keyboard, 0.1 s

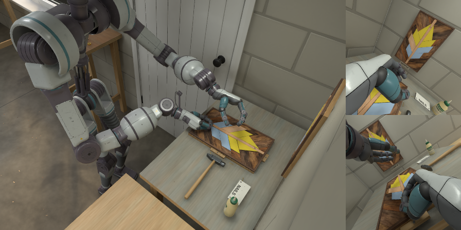R 230 1006 906, 88 40 28, 33 -7 -94, 0, tips 24 51 133, 28 65 136, 9 55 81. L 300 860 777, 4 47 -88, -100 1 -4, 36, tips 21 -30 153, 33 -86 155, 9 -87 154. Base. Camera 1897, 2 73 69, 100 -3 0

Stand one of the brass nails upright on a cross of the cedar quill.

R> index 0 1 1 L> a9 r2 s16 i1 e2
